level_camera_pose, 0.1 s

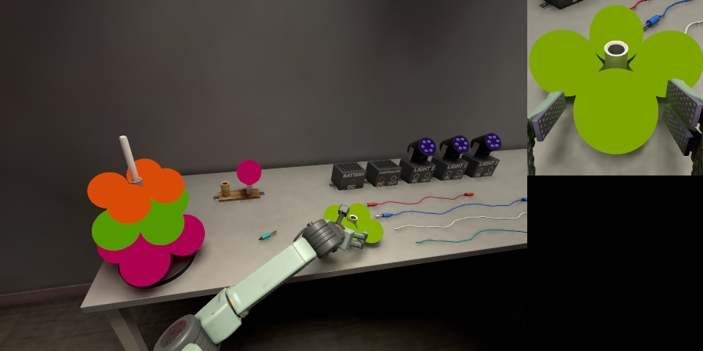R 263 542 581, 52 53 67, 79 0 -61, 98. Base. Head -9 30. Camera 586, 0 50 87, 100 0 0
R566635395552553567579500439098 B500500500 E500500

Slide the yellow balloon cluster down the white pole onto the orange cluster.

R566635395553553566579500438069
